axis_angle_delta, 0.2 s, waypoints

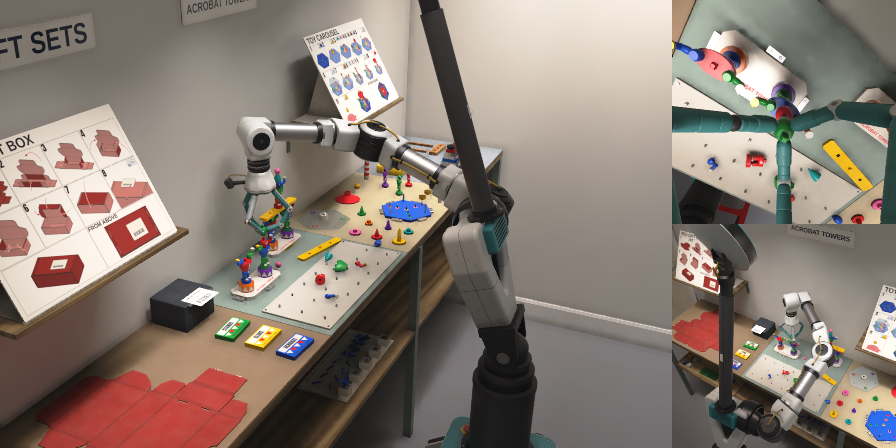R 693 1 117, -1 -2 -100, 5 -100 2, 16, tips 0 -14 167, 12 7 167, -13 8 167. Camera -228 1682 1002, 35 -84 -40, -92 -39 0

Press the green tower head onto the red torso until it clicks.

position: 0.0 1.7 1.8; rotation: 0.01 0.01 1.00 14.4; gripper: 0.2; thumb: 0.0 0.3 -0.2; index: -0.5 -0.3 -0.3; middle: 0.5 -0.3 -0.2
